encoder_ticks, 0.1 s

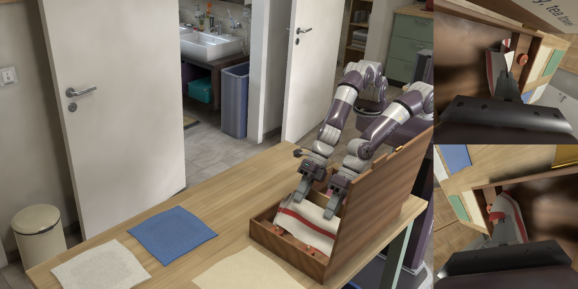R joints -13 52 13 62 -25 20 -55, 702 -71 125, 59 -1 -81, -81 1 -59, 2. L joints -15 53 16 55 -23 22 -57, 704 45 121, 58 -1 -81, 81 -1 58, 3. Torso joints 763. Base. Camera 1711 579 953, -61 -63 -47, -72 70 0
1897,2640,2191,2751,1767,2277,1421,2,1872,2646,2235,2676,1789,2303,1403,3,763,0,0,2048

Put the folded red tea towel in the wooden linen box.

1896,2639,2192,2772,1801,2290,1392,0,1870,2637,2245,2700,1805,2307,1393,5,763,0,0,2048
